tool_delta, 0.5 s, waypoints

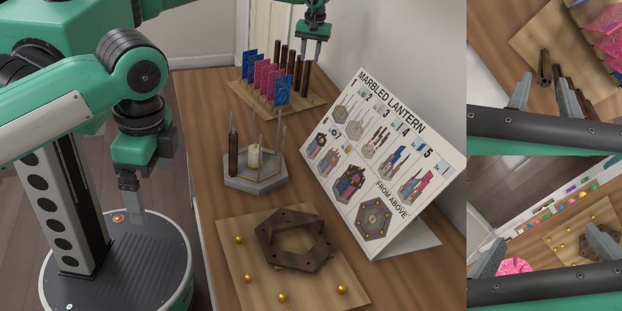R -121 418 438, 0 100 0, 18 0 98, 110. L 269 578 1264, 0 100 0, -92 0 38, 36. Base. Camera 740, 1 63 78, 100 -1 0

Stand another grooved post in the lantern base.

R500500500 L500500555500500500500 B500500500
